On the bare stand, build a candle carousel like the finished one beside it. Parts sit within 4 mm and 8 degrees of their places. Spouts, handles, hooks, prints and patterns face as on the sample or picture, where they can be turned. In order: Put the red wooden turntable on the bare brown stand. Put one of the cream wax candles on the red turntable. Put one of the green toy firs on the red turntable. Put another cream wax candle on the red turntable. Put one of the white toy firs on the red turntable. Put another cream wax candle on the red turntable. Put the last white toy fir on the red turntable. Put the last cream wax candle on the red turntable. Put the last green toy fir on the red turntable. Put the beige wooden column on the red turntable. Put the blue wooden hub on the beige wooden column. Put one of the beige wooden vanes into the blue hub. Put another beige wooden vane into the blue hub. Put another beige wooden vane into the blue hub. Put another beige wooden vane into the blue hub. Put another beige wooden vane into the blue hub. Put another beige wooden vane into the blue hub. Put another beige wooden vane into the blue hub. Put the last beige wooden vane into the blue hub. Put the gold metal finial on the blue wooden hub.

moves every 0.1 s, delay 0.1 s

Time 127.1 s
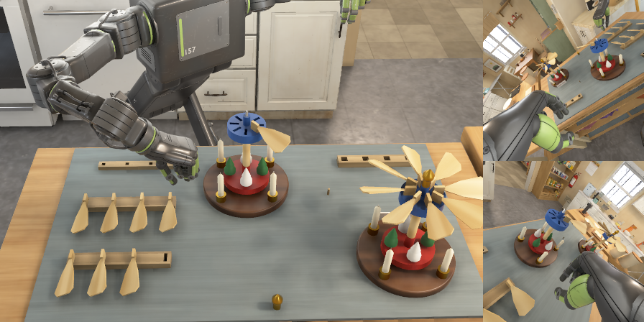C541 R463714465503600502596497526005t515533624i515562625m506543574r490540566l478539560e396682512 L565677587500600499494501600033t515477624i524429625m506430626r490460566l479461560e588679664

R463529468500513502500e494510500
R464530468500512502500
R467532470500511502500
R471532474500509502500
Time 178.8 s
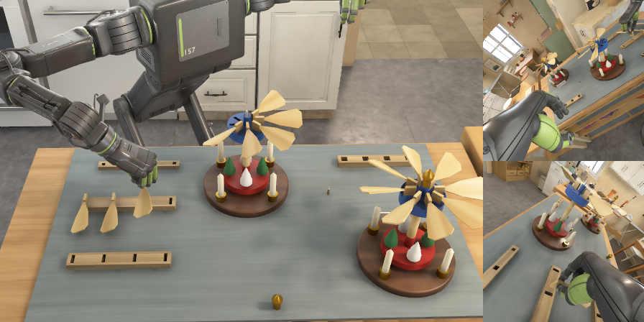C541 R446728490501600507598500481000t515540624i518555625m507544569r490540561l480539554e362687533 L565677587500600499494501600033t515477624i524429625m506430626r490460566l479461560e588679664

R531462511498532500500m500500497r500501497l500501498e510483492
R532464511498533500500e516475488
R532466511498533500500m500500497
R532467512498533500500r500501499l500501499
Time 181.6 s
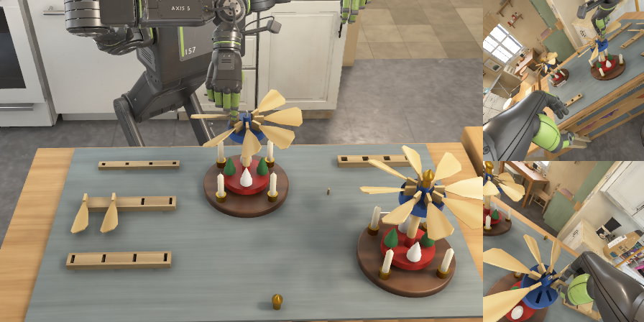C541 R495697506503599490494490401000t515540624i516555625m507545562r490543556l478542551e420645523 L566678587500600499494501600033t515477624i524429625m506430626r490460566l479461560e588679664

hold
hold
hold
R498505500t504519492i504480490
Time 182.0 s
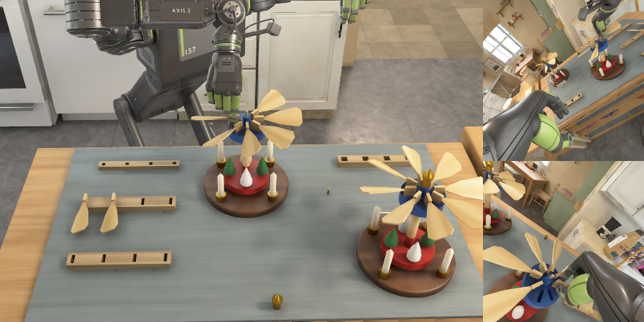C541 R495698506503599490494490401000t515540624i516555625m507545562r490543556l478542551e420645523 L566678587500600499494501600033t515477624i524429625m506430626r490460566l479461560e588679664

R498507500t504521491i504478489
R498508500t504522491
R498508500
R498506500
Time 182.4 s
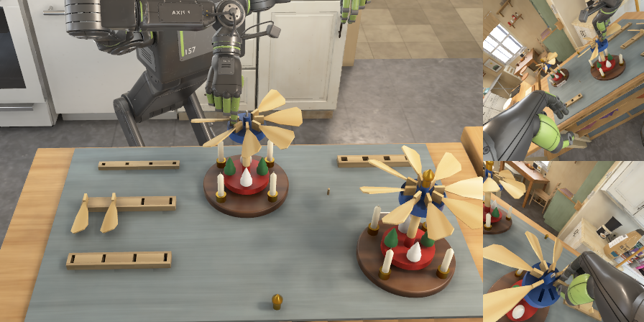C541 R495700506503599490494490401000t515540624i517555625m507545562r490543556l478542551e420646522 L566678587500600499494501600033t515477624i524429625m506430626r490460566l479461560e588679664

hold
R499501500
R499498500
R499498500
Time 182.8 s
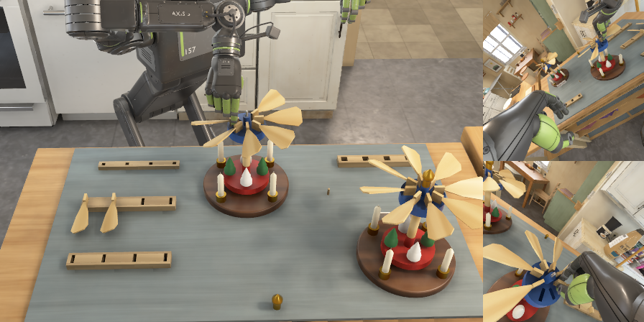C541 R495700506503599490494490401000t515540624i517555625m507545562r490543556l478542551e420646522 L566678587500600499494501600033t515477624i524429625m506430626r490460566l479461560e588679664

hold
hold
hold
hold
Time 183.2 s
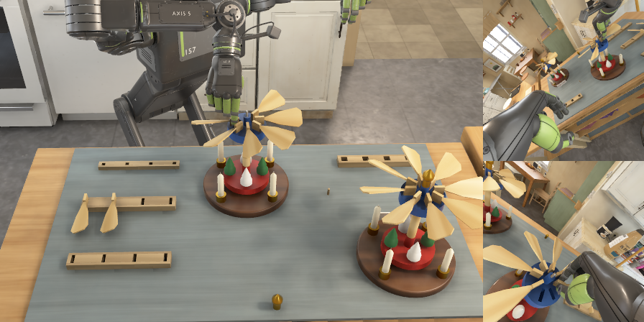C541 R495700506502600490494491401000t515540624i517555625m507545562r490543556l478542551e420646522 L566678587500600499494501600033t515477624i524429625m506430626r490460566l479461560e588679664

R497499500
hold
R497499500
hold
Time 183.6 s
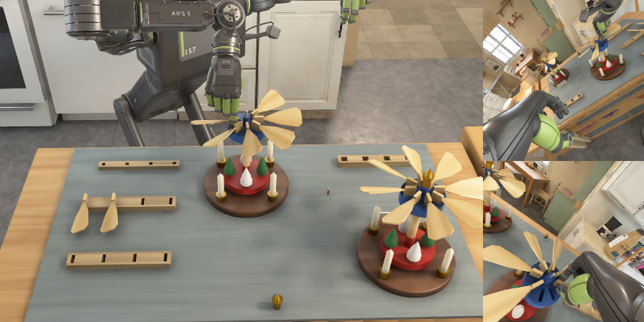C541 R495700506503600490494491401000t515540624i517555625m507545562r490543556l478542551e420646522 L566678587500600499494501600033t515477624i524429625m506430626r490460566l479461560e588679664

hold
R498498500500499500500
R498496499500497500500
R498496498500492500500
R498498497500487500500
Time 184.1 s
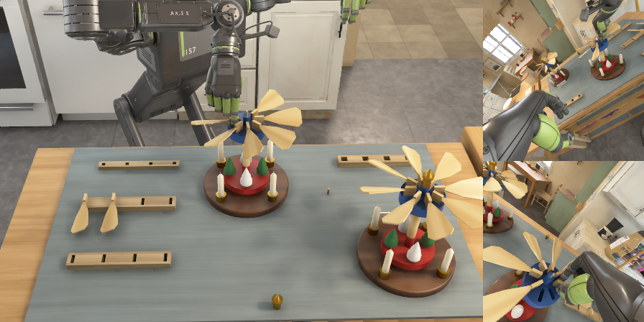C541 R495699505503600491500491400000t516540624i517555625m507545562r490543556l478542551e418647522 L566678587500600499494501600033t515477624i524429625m506430626r490460566l479461560e588679664

R498499496500482499500e480506497
R499499495500477499500
R500498494500474500500
R502498493500473500500
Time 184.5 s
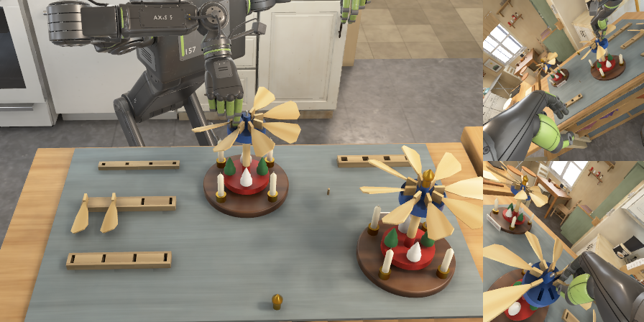C541 R495699503505600492532491406000t516540624i517555625m507545562r490543556l478542551e408651520 L566678587500600499494501600033t515477624i524429625m506430626r490460566l479461560e588679664

R503499494500471499500
R503499494500470499500e478517497
R504499495500470499500
R505498496500470499500
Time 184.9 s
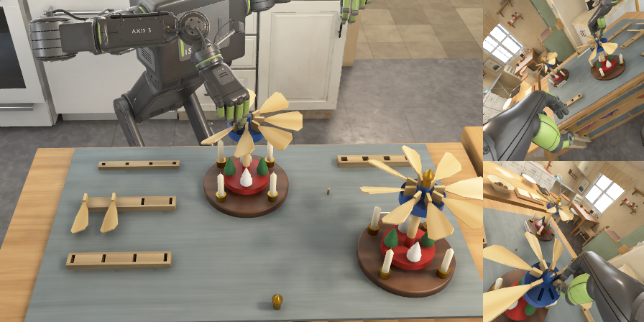C541 R497699501508600495569490428000t516540624i517555625m507545562r490543556l478542551e399659518 L565678587500600499494501600033t515477624i524429625m506430626r490460566l479461560e588679664

R505498496500471499500
R506498497500472499500
R506498498500474499500t505521491
R505498499499476500500
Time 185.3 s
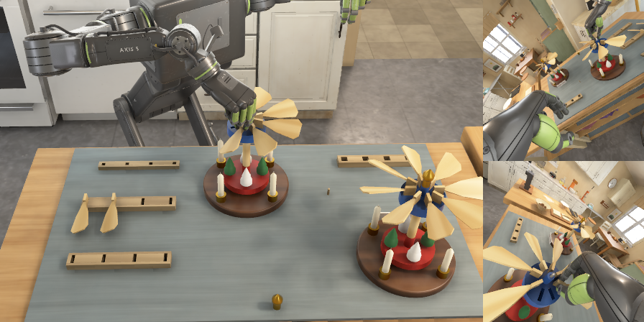C541 R500699499510599499592490462000t515540624i517555625m507545562r490543556l478542551e398666515 L565678587500600499494501600033t515477624i524429625m506430626r490460566l479461560e588679664

R505498500499478500500e508508495
R504498501500481499500e508505496
R502500501500489499500
R500501501
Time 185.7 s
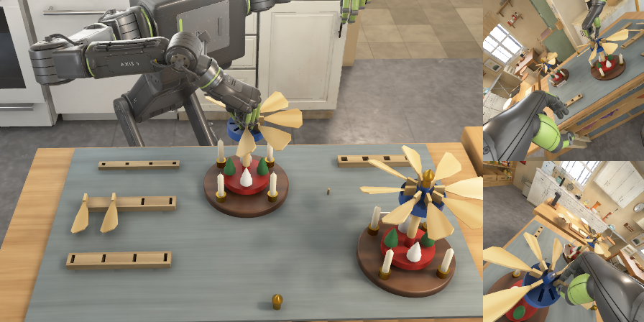C541 R502699499511599501599490488000t516540624i517555625m507545562r490543556l478542551e400668514 L565678587500600499494501600033t515477624i524429625m506430626r490460566l479461560e588679664

hold
hold
hold
Rt502511496i501488495
Rt499500500i500499500
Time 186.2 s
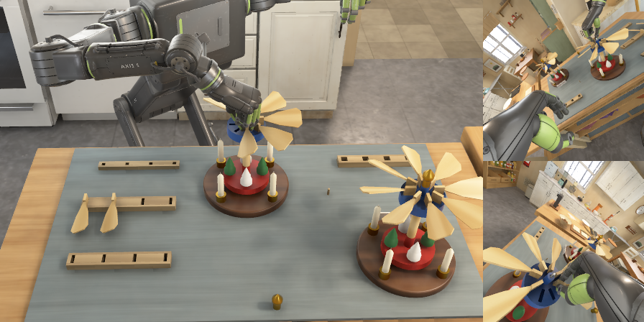C541 R502700499511599501599490488000t516540624i517555625m507545562r490543556l478542551e400669514 L565678587500600499494501600033t515477624i524429625m506430626r490460566l479461560e588679664

R499499501t500498500i500502500
Rt500496500i500504500
Rt501497500
hold
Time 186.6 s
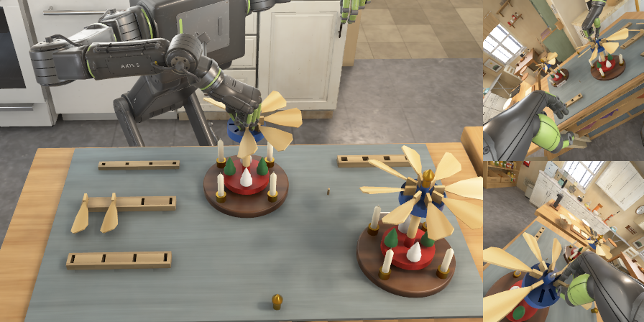C541 R502700499511599501599490488000t515536624i517558625m507545562r490543556l478542551e401669514 L565678587500600499494501600033t515477624i524429625m506430626r490460566l479461560e588679664

Rt500497500i499502500m500500502r500498503l500499501
Rm500499507r500498506l501498505
R498492501i499502500m500499505r500499504l500499504
R498480501m499499507r500501505l500499503
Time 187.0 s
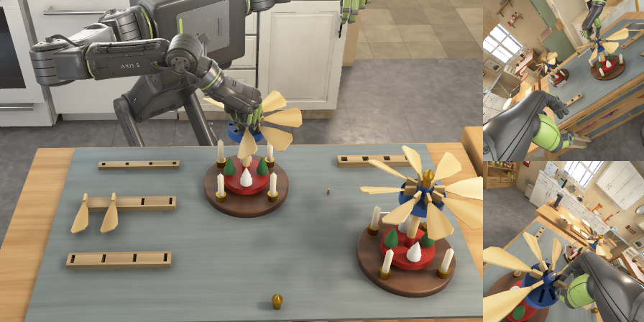C541 R502700499510599501599490488004t515533624i516560625m507544567r490541560l478540554e400668514 L565678587500600499494501600033t515477624i524429625m506430626r490460566l479461560e588679664

R491476500500499501500t500499500m499500505r500500505l501498503
R477485499m500500505r500499505l501498503
R462497497501499501500
R450511495501498501500m500500502l500500501
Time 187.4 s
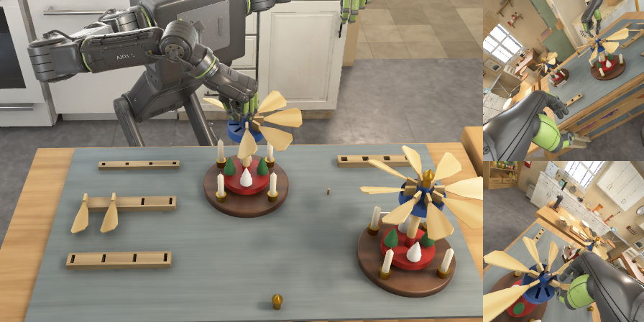C541 R496692498509600501599491489005t515533624i516562625m506543573r490540565l479538558e395668516 L566678587500600499494501600033t515477624i524429625m506430626r490460566l479461560e588679664

R444520493501497501500l500501501e457520513
R444524493501497502500e459520516
R445526493502497503500l500501501e463522517
R446528493502497503500e466521519
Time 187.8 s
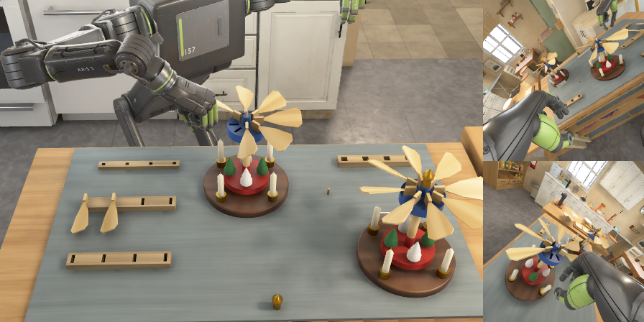C541 R472702495507600503599493492005t515532624i516561625m506543574r490540566l479539559e376678522 L565678587500600499494501600033t515477624i524429625m506430626r490460566l479461560e588679664

R447528493502496502500
R448529493502496502500
R449530492501497503500
R449532492501497503500
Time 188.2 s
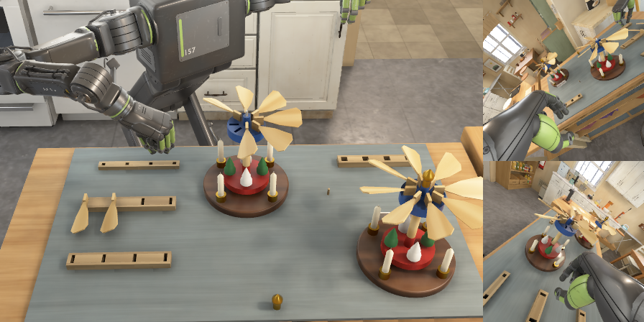C541 R448715492504600506600496497005t515532624i516561625m506543574r490540566l478539559e364686532 L565677587500600499494501600033t515477624i524429625m506430626r490460566l479461560e588679664

R452535493501497502500
R456537494501498502500
R466536495501498502500
R481532497
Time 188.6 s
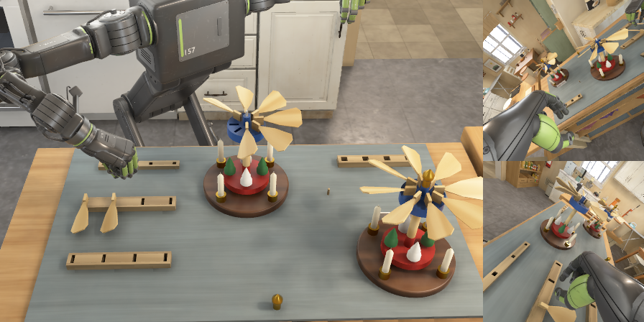C541 R428731489501600508600499501005t515532624i516561625m506543574r490540566l478539559e357691539 L565677587500600499494501600033t515477624i524429625m506430626r490460566l479461560e588679664

R493522499
R499510500
hold
hold
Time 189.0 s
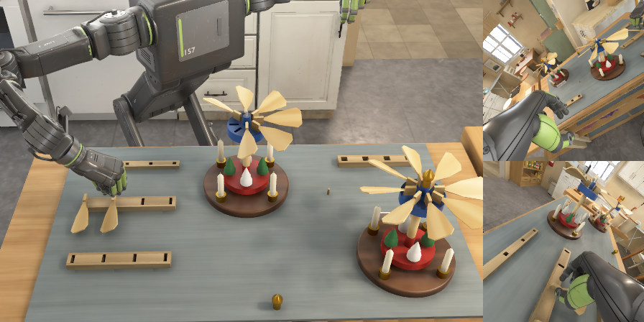C541 R424739488500600508600500502005t515532624i516561625m506543574r490540566l478539559e356692540 L565677587500600499494501600033t515477624i524429625m506430626r490460566l479461560e588679664

hold
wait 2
R502498501
hold
hold
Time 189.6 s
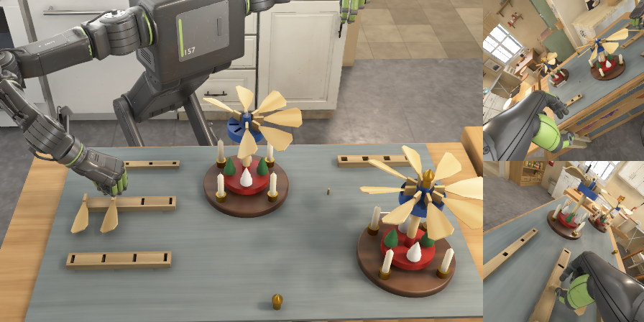C541 R425739488500600508600500502005t515532624i516561625m506543574r490540566l478539559e356692540 L565677587500600499494501600033t515477624i524429625m506430626r490460566l479461560e588679664

hold
R501505501
R502511501500501501500
R501513501
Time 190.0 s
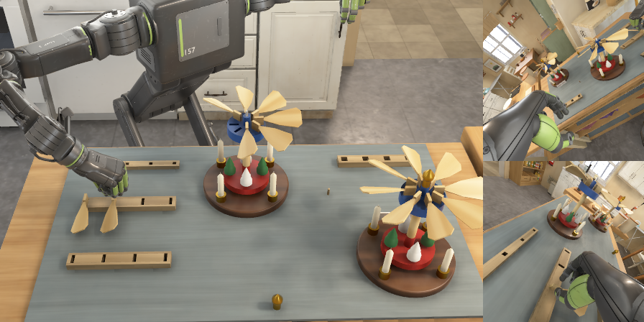C541 R425741489499600508600501501005t515532624i516561625m506543574r490540566l478539559e356692540 L565677587500600499494501600033t515477624i524429625m506430626r490460566l479461560e588679664

R501510501
R500506501
hold
hold
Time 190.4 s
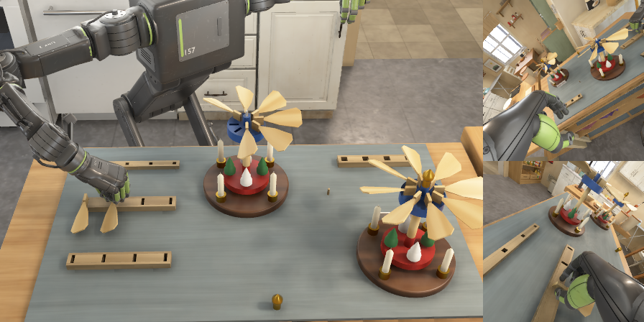C541 R425745489499600508600501501005t515532624i516561625m506543574r490540566l478539559e356692540 L565677587500600499494501600033t515477624i524429625m506430626r490460566l479461560e588679664

hold
Rt500504500i500496500
hold
Ri500496500
Rt500503500i501496500
Rt500503500i501496500
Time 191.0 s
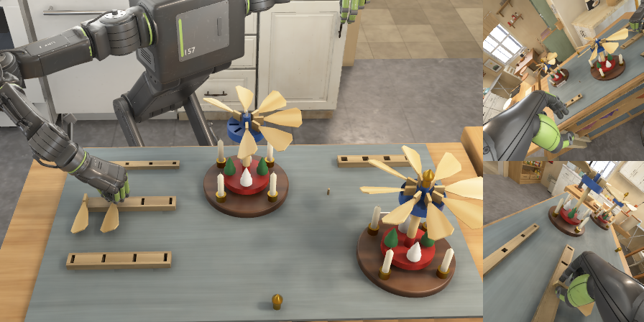C541 R425744489499600508600501501000t515536624i516557625m506543574r490540566l478539559e356692540 L565677587500600499494501600033t515477624i524429625m506430626r490460566l479461560e588679664

Rt500499500i501496500
Ri500495500
Rt500505498i500496498
Rt501513496i501491496m500500497r500500497l501500498
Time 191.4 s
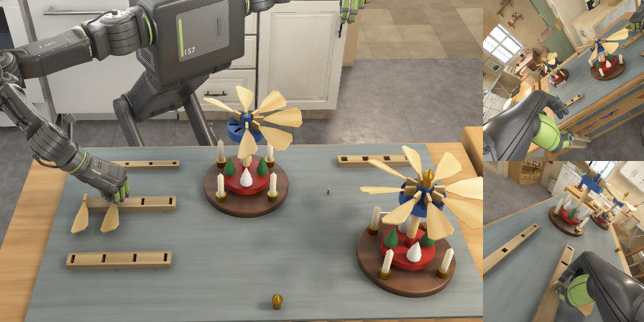C541 R425744489499600508600501501000t515535624i516554626m506543574r490540566l478539559e356692540 L565677587500600499494501600033t515477624i524429625m506430626r490460566l479461560e588679664

Rt501518494i502488494
R500491501t501515495m500500497r500500497l501501497
R501476501m500500497r500500497
R508463503499504500500m500500497r500500497l500500498
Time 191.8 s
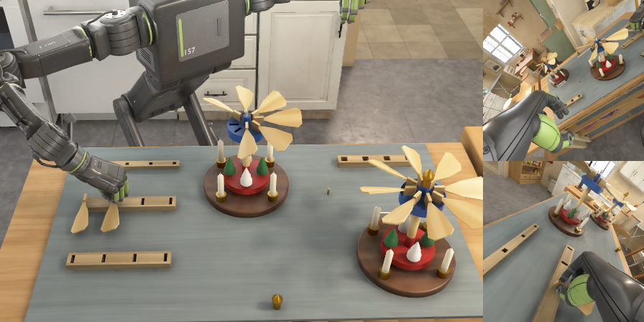C541 R425742489499600508600501501000t515538624i516554625m506543571r490540563l479540556e356692540 L565677587500600499494501600033t515477624i524429625m506430626r490460566l479461560e588679664

R520455505499509500500m500500497r500500497l500500498
R531454507499513499500
R541457509498516499500t502513496m500500497r500501497l500501498
R546461510498518500500
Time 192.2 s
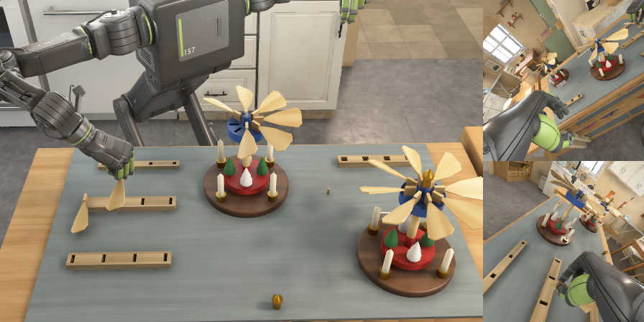C541 R435723491501600506599500486000t515538624i516554625m506544568r490540560l479540554e358690537 L565677587500600499494501600033t515477624i524429625m506430626r490460566l479461560e588679664

R549464511498519499500e518484482
R550466510498520499500m500500497r500501498l500501498e522479479
R550467510497521499500e528476477
R551470510498521499500
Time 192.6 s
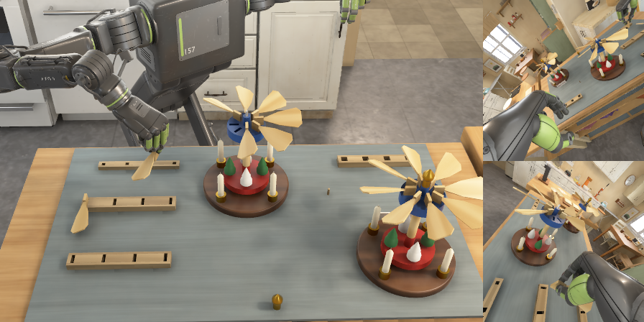C541 R457708494503600502591498458000t515538624i516554625m506544565r490541557l478541552e368681528 L565678587500600499494501600033t515477624i524429625m506430626r490460566l479461560e588679664

R552470510498520498500i502486494m500501499r500501499
R552471510498518498500
R552472510498517499500
R549476509498515499500e552466489
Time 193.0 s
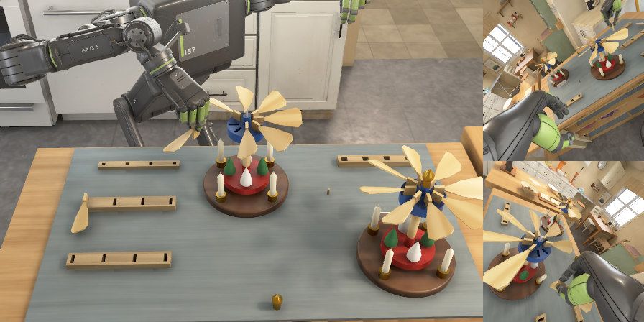C541 R480695498505600497575495435000t515538624i516554625m506545563r490542556l478542551e389668518 L565678587500600499494501600033t515477624i524429625m506430626r490460566l479461560e588679664

R543483509498511499500e545472494
R530494507499507499500e532484497
R515508503
R503512501500501500500
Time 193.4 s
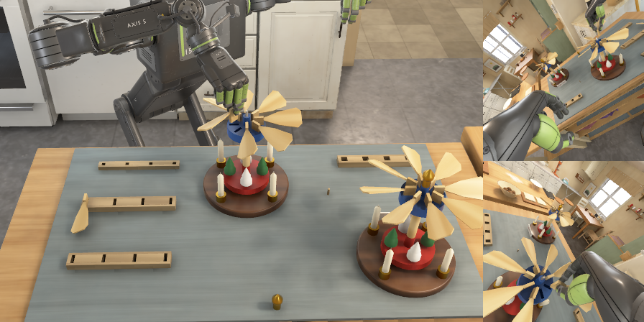C541 R497690501505600495565493424000t515538624i516554625m506545563r490542556l478542551e403660516 L566678587500600499494501600033t515477624i524429625m506430626r490460566l479461560e588679664

hold
hold
hold
hold
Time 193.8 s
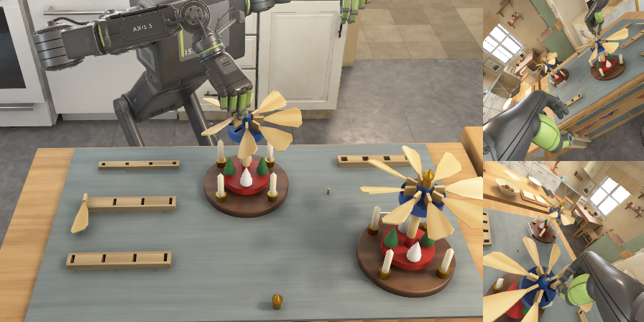C541 R497693501505600495565493424000t515538624i516554625m506545563r490542556l478542551e403661516 L565678587500600499494501600033t515477624i524429625m506430626r490460566l479461560e588679664

hold
hold
R498500500
R497500500
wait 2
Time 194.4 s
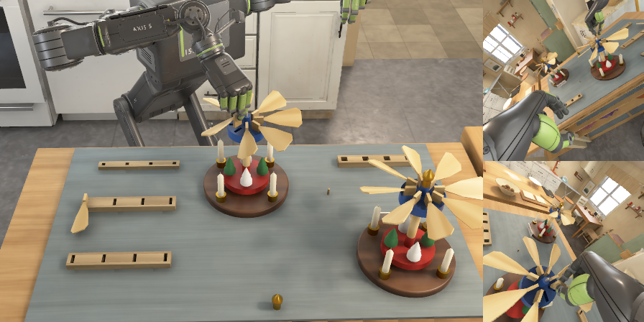C541 R497693501505600495565493424000t515538624i516554625m506545563r490542556l478542551e403661516 L566678587500600499494501600033t515477624i524429625m506430626r490460566l479461560e588679664

hold
R500500500
R500502499500499500500
R500503499
R499504500
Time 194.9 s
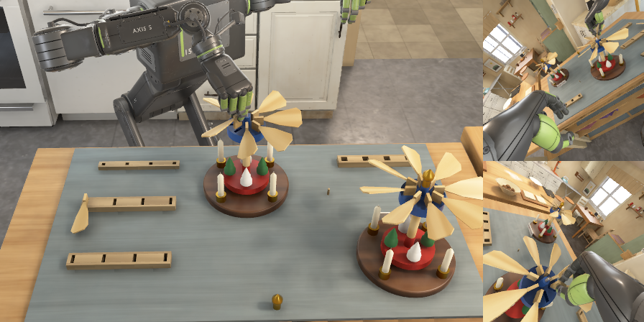C541 R497694501505600495565493425000t515538624i516554625m506545563r490542556l478542551e403661516 L566678587500600499494501600033t515477624i524429625m506430626r490460566l479461560e588679664

R499504501
R499503500
R499503500
R499505501
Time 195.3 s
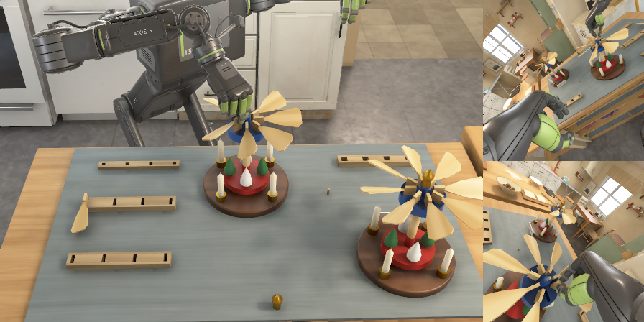C541 R497696501505600495565493425000t515538624i516554625m506545563r490542556l478542551e403662515 L566678587500600499494501600033t515477624i524429625m506430626r490460566l479461560e588679664

R499507501
R499508501
R498506500t503513495i502487495r499501500
R498504500500500501500
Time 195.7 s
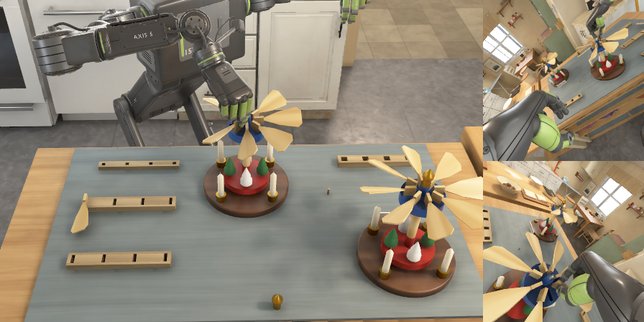C541 R497698501505600495565493425000t515538624i516554625m506545563r490542556l478542551e403663515 L565678587500600499494501600033t515477624i524429625m506430626r490460566l479461560e588679664

hold
hold
R499504500t503515494i503484493
R499507500t504520492i504479490
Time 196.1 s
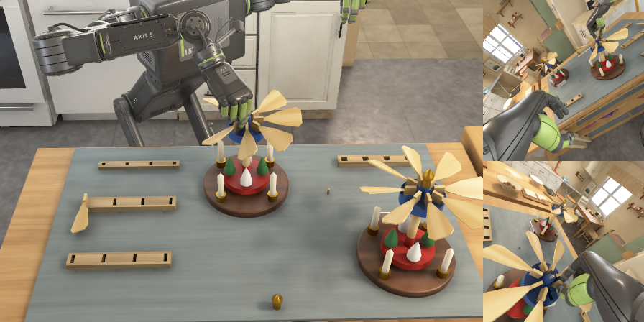C541 R497699501505600495566493425000t515539623i516554625m506545563r490543556l478542551e403663515 L566678587500600499494501600033t515477624i524429625m506430626r490460566l479461560e588679664

R499509500t504521491
R498509500i504478489
hold
hold
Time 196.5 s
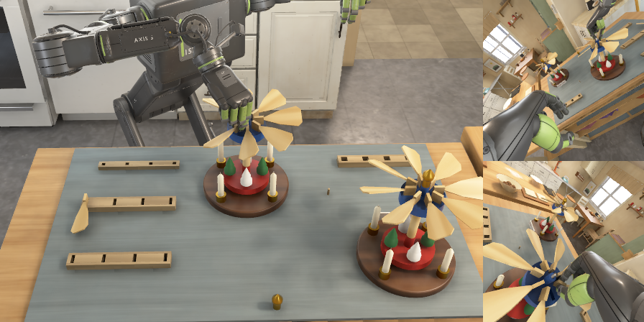C541 R497700501505600494565493425000t515539623i517554625m506545563r490543556l478542551e403664515 L565678587500600499494501600033t515477624i524429625m506430626r490460566l479461560e588679664

R499502500
R499499500
hold
R498499501
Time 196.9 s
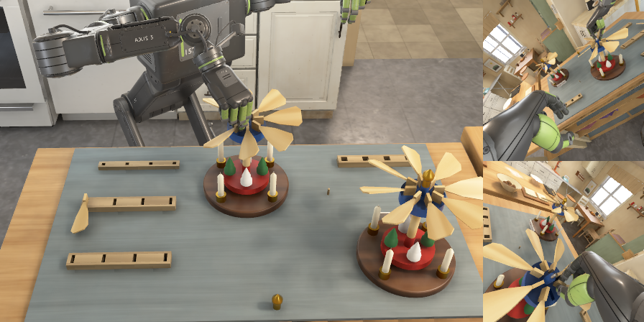C541 R498700500504600495566493425000t516539623i517554625m506545563r490543556l478542551e403664515 L566678587500600499494501600033t515477624i524429625m506430626r490460566l479461560e588679664

R498499501
hold
Rt502516494i502483492
Rt501505498i501494498
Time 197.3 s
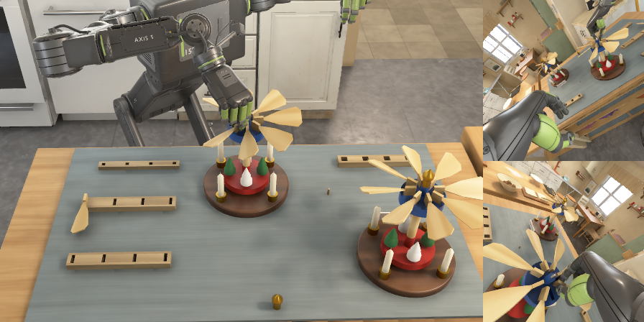C541 R497700501504600495566493425000t516539623i518554625m506545563r490543556l478542551e403664515 L566678587500600499494501600033t515477624i524429625m506430626r490460566l479461560e588679664

Rt500499500i500501500
Rt500497500i499503500
Rt500496500i499504500
hold
